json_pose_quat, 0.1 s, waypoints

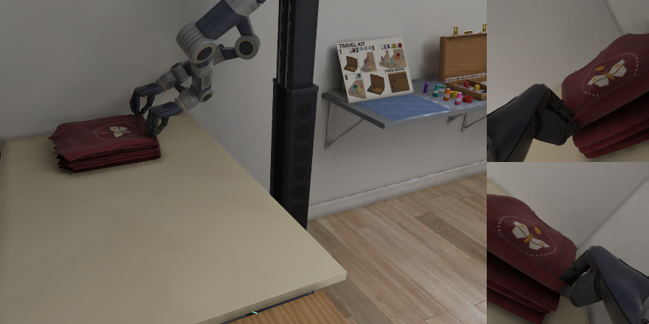R 435 -282 895, 42 2 -91, 91 5 42, 2, tips 12 34 125, 21 50 126, 4 52 126, -13 48 122, -28 49 109. L 426 -50 896, 43 3 -90, -90 -5 -43, 1, tips 20 -33 125, 21 -51 126, 2 -48 126, -13 -47 122, -28 -49 109. Base. Camera 660 1410 1505, -33 -83 -45, -93 37 0
{"right": {"position": [0.435, -0.282, 0.895], "rotation": [0.149, 0.673, 0.708, 0.154], "gripper": 0.002, "thumb": [0.012, 0.034, 0.125], "index": [0.021, 0.050, 0.126], "middle": [0.004, 0.052, 0.126], "ring": [-0.013, 0.048, 0.122], "little": [-0.028, 0.049, 0.109]}, "left": {"position": [0.426, -0.050, 0.896], "rotation": [0.159, -0.709, 0.670, -0.149], "gripper": 0.001, "thumb": [0.020, -0.033, 0.125], "index": [0.021, -0.051, 0.126], "middle": [0.002, -0.048, 0.126], "ring": [-0.013, -0.047, 0.122], "little": [-0.028, -0.049, 0.109]}, "base": [0.000, 0.000, 0.000]}

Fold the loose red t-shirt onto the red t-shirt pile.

{"right": {"position": [0.431, -0.282, 0.891], "rotation": [0.157, 0.671, 0.705, 0.164], "gripper": 0.000, "thumb": [0.019, 0.067, 0.109], "index": [0.019, 0.031, 0.116], "middle": [0.005, 0.041, 0.121], "ring": [-0.013, 0.047, 0.122]}, "left": {"position": [0.422, -0.051, 0.892], "rotation": [0.167, -0.708, 0.669, -0.156], "gripper": 0.000, "thumb": [0.019, -0.066, 0.110], "index": [0.019, -0.031, 0.116], "middle": [0.004, -0.040, 0.120], "ring": [-0.013, -0.048, 0.122]}}
